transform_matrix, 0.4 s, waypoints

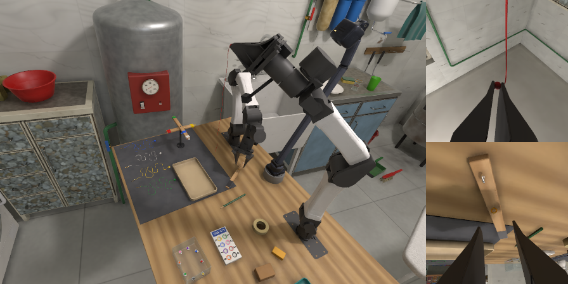R 143 -91 48, 42 30 -85, -62 79 -3, 39. L 339 28 654, 50 -70 51, 78 62 9, 8. Camera 665 566 854, -37 -68 -64, -91 41 8
right matrix: -0.665 -0.616 0.424 0.143 -0.538 0.788 0.301 -0.091 -0.519 -0.028 -0.854 0.048; gripper: 0.039
left matrix: 0.378 0.777 0.504 0.339 -0.349 0.624 -0.699 0.028 -0.857 0.089 0.507 0.654; gripper: 0.008

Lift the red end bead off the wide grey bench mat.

left matrix: 0.378 0.777 0.504 0.339 -0.348 0.624 -0.700 0.028 -0.858 0.089 0.506 0.654; gripper: 0.005
